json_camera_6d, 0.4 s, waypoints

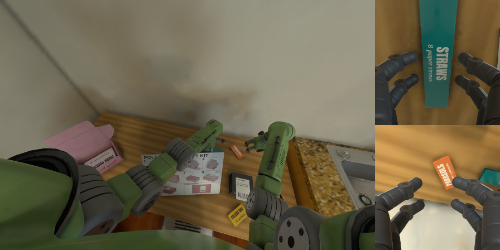R 392 138 750, -1 44 90, -100 5 -3, 40, tips 19 -28 147, 18 28 147, -18 28 147, -18 -28 146. L 149 164 906, -1 60 80, -21 78 -59, 54, tips 19 35 147, 18 -35 147, -18 -36 147, -18 35 147. Base. Camera 859, 0 -59 -81
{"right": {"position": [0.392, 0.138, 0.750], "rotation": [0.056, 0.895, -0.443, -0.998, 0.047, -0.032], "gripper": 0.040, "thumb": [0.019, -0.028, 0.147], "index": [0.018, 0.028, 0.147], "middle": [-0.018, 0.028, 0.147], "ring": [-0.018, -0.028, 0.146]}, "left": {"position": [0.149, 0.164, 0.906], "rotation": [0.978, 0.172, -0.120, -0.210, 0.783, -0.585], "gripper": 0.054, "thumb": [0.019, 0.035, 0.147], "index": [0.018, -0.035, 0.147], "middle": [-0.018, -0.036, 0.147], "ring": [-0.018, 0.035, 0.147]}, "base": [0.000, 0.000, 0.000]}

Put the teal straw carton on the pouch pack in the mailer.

{"right": {"position": [0.392, 0.138, 0.749], "rotation": [0.055, 0.897, -0.438, -0.998, 0.045, -0.033], "gripper": 0.040, "thumb": [0.019, -0.028, 0.147], "index": [0.018, 0.029, 0.147], "middle": [-0.018, 0.028, 0.147], "ring": [-0.018, -0.028, 0.146]}, "left": {"position": [0.150, 0.173, 0.919], "rotation": [0.978, 0.169, -0.123, -0.209, 0.788, -0.579], "gripper": 0.027, "thumb": [0.019, 0.026, 0.146], "index": [0.018, -0.025, 0.146], "middle": [-0.018, -0.024, 0.146], "ring": [-0.018, 0.024, 0.146]}, "base": [0.000, 0.000, -0.001]}
